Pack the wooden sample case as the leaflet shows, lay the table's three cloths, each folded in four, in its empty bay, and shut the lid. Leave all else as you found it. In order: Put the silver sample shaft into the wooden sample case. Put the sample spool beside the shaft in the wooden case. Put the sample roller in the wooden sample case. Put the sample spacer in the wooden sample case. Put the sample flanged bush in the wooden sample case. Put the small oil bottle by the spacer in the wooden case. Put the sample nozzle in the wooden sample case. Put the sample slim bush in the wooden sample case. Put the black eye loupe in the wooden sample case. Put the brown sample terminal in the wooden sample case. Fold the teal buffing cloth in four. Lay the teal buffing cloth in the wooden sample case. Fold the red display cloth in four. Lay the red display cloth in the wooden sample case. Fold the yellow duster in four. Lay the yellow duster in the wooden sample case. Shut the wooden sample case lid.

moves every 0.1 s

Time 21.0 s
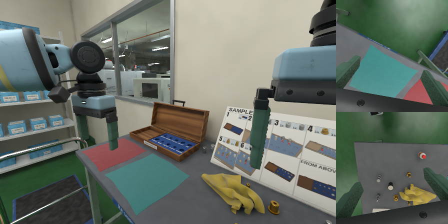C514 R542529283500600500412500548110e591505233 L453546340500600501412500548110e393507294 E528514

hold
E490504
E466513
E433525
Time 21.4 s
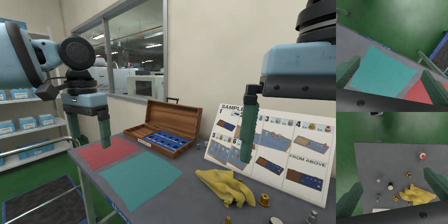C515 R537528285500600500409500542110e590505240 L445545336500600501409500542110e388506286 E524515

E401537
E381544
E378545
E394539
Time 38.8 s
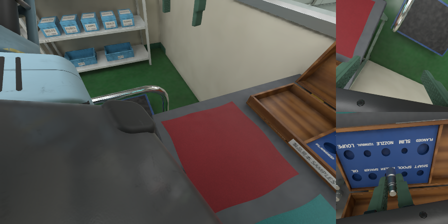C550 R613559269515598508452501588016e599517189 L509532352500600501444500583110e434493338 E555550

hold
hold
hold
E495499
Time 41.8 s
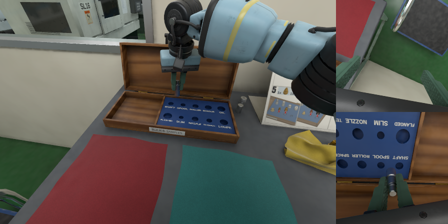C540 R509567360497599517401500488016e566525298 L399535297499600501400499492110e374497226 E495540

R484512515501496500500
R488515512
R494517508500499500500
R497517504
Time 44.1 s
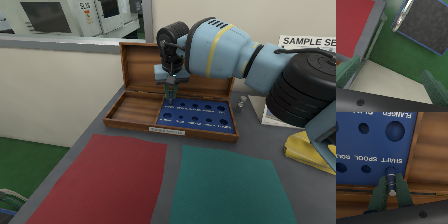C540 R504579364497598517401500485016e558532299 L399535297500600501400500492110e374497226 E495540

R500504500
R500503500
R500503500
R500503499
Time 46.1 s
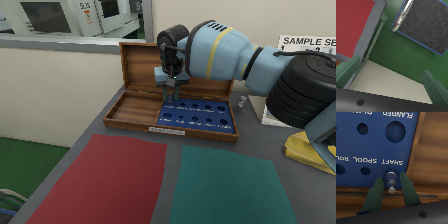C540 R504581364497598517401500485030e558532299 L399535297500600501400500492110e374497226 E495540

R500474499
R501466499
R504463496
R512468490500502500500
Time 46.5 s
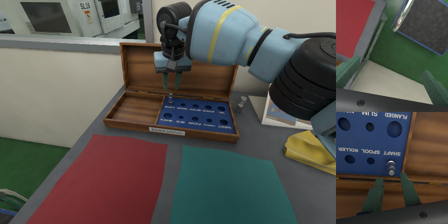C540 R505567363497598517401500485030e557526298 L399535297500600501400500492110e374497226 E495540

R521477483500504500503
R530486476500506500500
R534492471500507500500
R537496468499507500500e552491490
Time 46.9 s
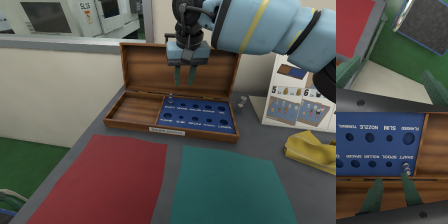C540 R516560354499598518400500493033e575521296 L399535297500600501400500492110e374497226 E495540

R537497468499506500500e550493487
R537497468500506500500
R537497468499507500504
R538497468499507500500
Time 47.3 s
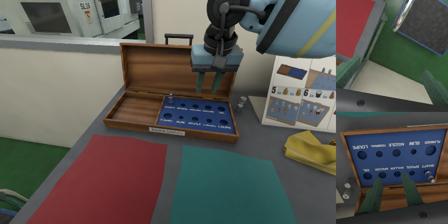C540 R530559341500598519400500501034e595519290 L399535297500600501400500492110e374497226 E495540

R538497468499507500500
R538497469499507500500
R538497469499507500503
R539497470499507500500e536502473
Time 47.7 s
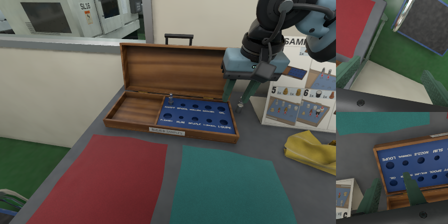C540 R548557326502598518401499512040e612521281 L399535297500600501400500492110e374497226 E495540

R540497471500507499500e535503471
R540498472499507499500e534506470
R541498473499506500500e532509469
R542499474499506500500e531512467
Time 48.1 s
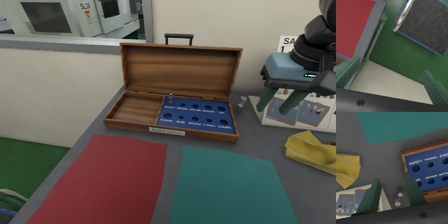C540 R565556314504598517402500522040e627523268 L399535297500600501400500492110e374497226 E495540

R543499474500506500500e529514465
R543499475499507500500e526513464
R543499476499507499503
R543500477499506499500
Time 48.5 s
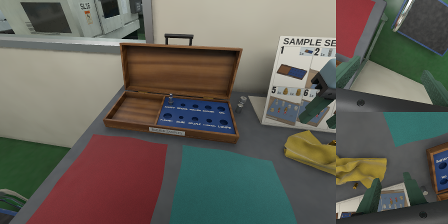C540 R583556303505598517405500531043e638529252 L399535297500600501400500492110e374497226 E495540

R543500477500506500500
R544500477500506500500
R542500478500506499500
R533500483499505499500
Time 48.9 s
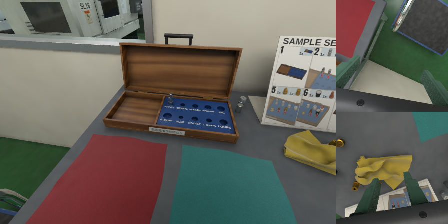C540 R601556293507598517408499539043e645538236 L399535297500600501400500492110e374497226 E495540

R522500488499504500500
R517500492500503500500
R516500492500502500500
R518500491500502500500e502506486
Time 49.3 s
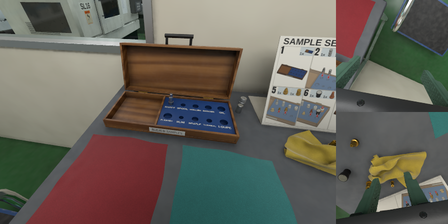C540 R610556288507598516410499543043e647542229 L399535297500600501400500492110e374497226 E495540

R526500487500504500500e503502473 Le501499500
R536500481500506500500e502500462
R548501474499507499500e501497449
R554500470500508499500e498491440
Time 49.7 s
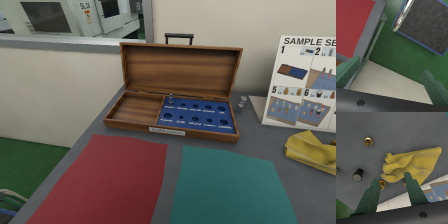C540 R623557281508599515413499549043e648543215 L399535297500600501400500492110e374496225 E495540

R548503473500507499500e494486444
R542506477500506500500e490481451
R542509477500505500500e486476454
R541510476500505499500e483473458
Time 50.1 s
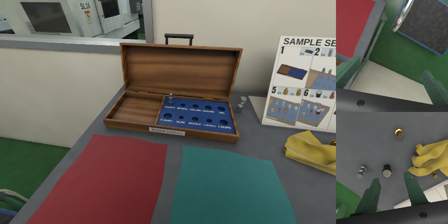C540 R640559272509599514418499557043e644535193 L399535297500600501400500492110e374496226 E495540

R540512476500506499500e484480466
R538512478500505499500
R534512480500504500500
R528510483500504500500
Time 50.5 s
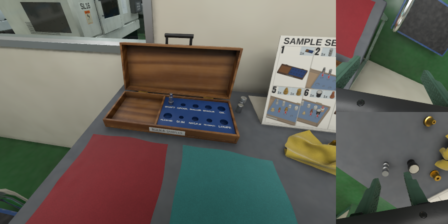C540 R658564261511599514422500563043e638530181 L399535297500600501400500492110e374496226 E495540

R521507488500503500500
R514504492500502499500
R507502496
hold
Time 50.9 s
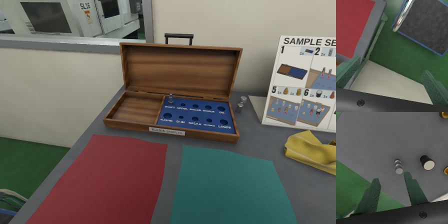C540 R665566257512598513425500566043e637530179 L399535297500600501400500492110e374496226 E495540

hold
R500503502
R501506505
R501510508
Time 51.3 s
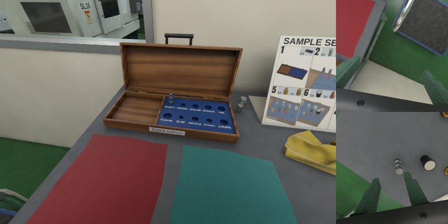C540 R665567258512598513425500566043e637530179 L399535297500600501400500492110e374496226 E495540

R501514510500501500497
R501519512
R501522513e506506511
R501525510499500501500e505507508
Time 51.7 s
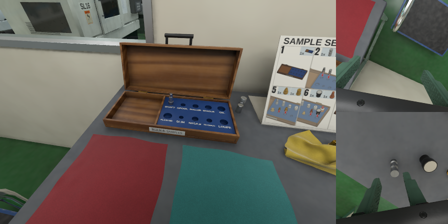C540 R665575263512598513425500566040e639531183 L399535297500600501400500492110e374496226 E495540

R501526507e503505505
R501523503500500500500e501503501
R500519501e500503498
R500514500
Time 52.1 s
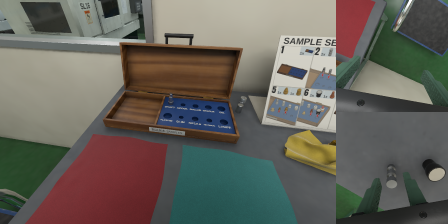C540 R666585265511599512425500566040e640533184 L399535297500600501400500492110e374496226 E495540

R500510500
hold
R500501500
hold
hold
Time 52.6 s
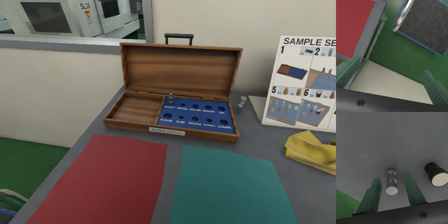C540 R666588265511599513425500566040e640533184 L399535297500600501400500492110e374496226 E495540

R500500500500500500494
hold
R500500500500500500494
hold
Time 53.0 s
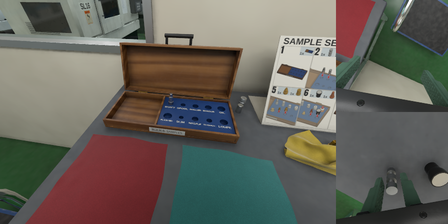C540 R666588265511599513425500566030e640533184 L399535297500600501400500492110e374496226 E495540

R500500500500500500494
hold
R500500500500500500494
hold
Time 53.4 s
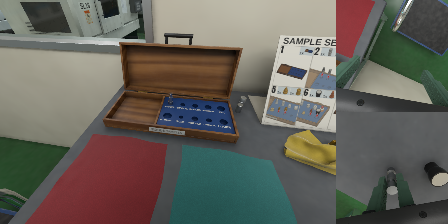C540 R666588265511599513425500566018e640533184 L399535297500600501400500492110e374496226 E495540

R500500500500500500494
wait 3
R500500500500500500494
hold
hold
R500495500
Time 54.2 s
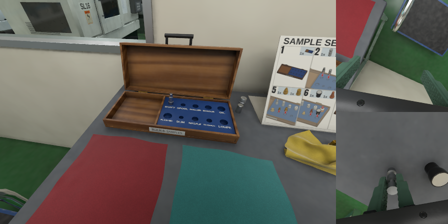C540 R666588265511599513425500566017e640533184 L399535297500600501400500492110e374496226 E495540

R500488500
R500479500
R500472500
R499464500e501498503
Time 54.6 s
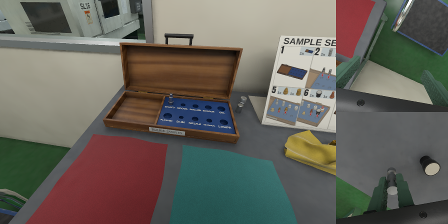C540 R666578265511599513425500566017e640532184 L399535297499600501400500492110e374496226 E495540

R497459501e502498506
R491461504
R484468508500499500500
R475478513500496500500
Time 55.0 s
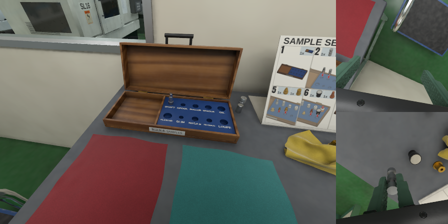C540 R662563266511599513425500566017e641530187 L399535297499600501400500492110e374496226 E495540

R467486517500494500500
R460493520500493500500
R456497522500493501500
R455499522501493501500e505497522
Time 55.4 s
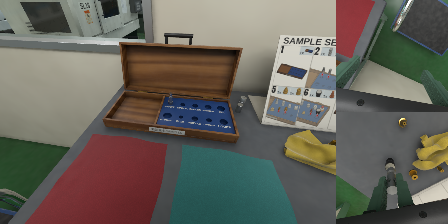C540 R644559276510599514418500557017e643530195 L399535297499600501400500492110e374496226 E495540

R455499522501493501500e505497525
R455499522500493500500e507504532
R455499523500493500500e509515541
R455499523500493501500e507520549
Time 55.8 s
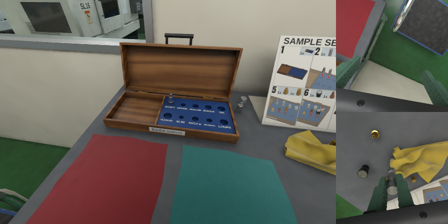C540 R624559285509599515412500548017e646532209 L399535297499600501400500492110e374496226 E495540

R456499522501494501500e504523551
R463500517500495500500
R471499513500496500500
R475499512500496501500
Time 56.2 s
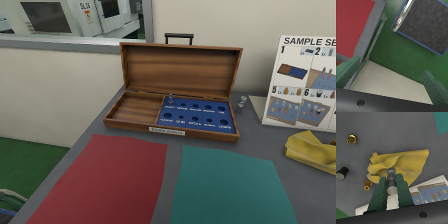C540 R610558292507598516409500542017e647541229 L399535297499600501400500492110e374496226 E495540

R474499513500496501500e494509533 Le500499500
R472499514500496500500e492502533
R469498515501495499500e491498533
R465500517500494500500e488496535
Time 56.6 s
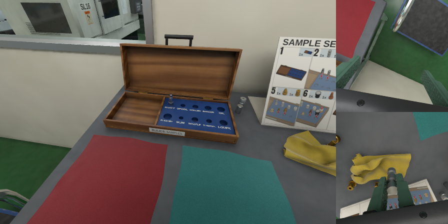C540 R597559299507598516407500536017e644544244 L399536297499600501400499492110e374496226 E495540

R460499520500494500500e484495540
R457499522500494500500e480493542
R456499523501493500500e478489539
R456499524501493501500e478483534
